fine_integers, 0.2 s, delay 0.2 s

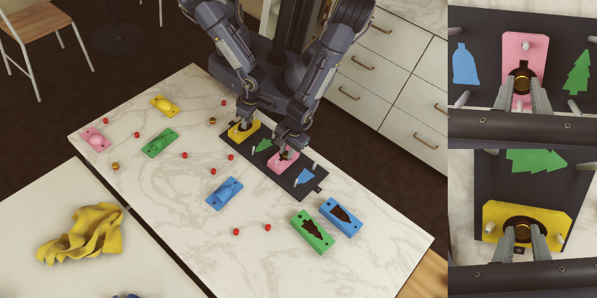R 297 67 915, 0 -1 -100, 100 9 0, 22. L 328 256 914, 0 0 -100, -18 -98 0, 22. Base. Camera 1134 477 1956, -52 -31 -79, -57 82 5
29665,6743,91531,21206,23100,-109,2190,32794,25626,91406,31278,-2902,35,2188,0,0,0

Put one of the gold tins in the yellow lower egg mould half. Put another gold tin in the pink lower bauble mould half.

29574,6740,91349,21184,23062,-20,3390,32799,25639,91199,31269,-2905,16,3388,-4,-17,-4
